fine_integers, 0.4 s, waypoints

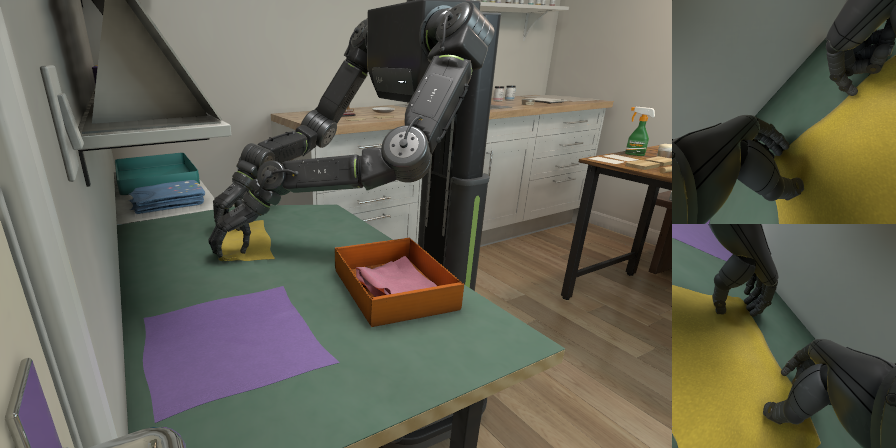R 582 -40 18, 10 4 -99, 93 34 10, 26, tips 13 13 105, 13 66 106, 5 36 63, -9 34 56, -18 32 50. L 603 92 17, 10 -1 -99, -99 14 -10, 40, tips 12 -13 104, 18 -66 105, 3 -66 105, -10 -66 102, -23 -67 92. Base. Camera 749 1016 435, -38 -85 -37, -91 41 -1
58178,-3962,1780,17675,25243,1307,2576,1291,1272,10461,1262,6590,10555,519,3625,6264,-850,3412,5573,-1832,3240,4974,60301,9209,1705,-20163,23184,-1184,4002,1235,-1349,10419,1782,-6600,10502,327,-6623,10538,-1032,-6610,10245,-2312,-6724,9178,0,0,0

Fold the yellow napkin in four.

58168,-3951,1581,17645,25208,1439,2455,1240,1388,10460,1255,6624,10553,515,3636,6302,-857,3384,5527,-1800,3239,5004,60425,9218,1377,-20154,23101,-1315,3979,1327,-1263,10515,1785,-6649,10503,326,-6546,10541,-1029,-6625,10248,-2315,-6737,9177,-6,-5,0
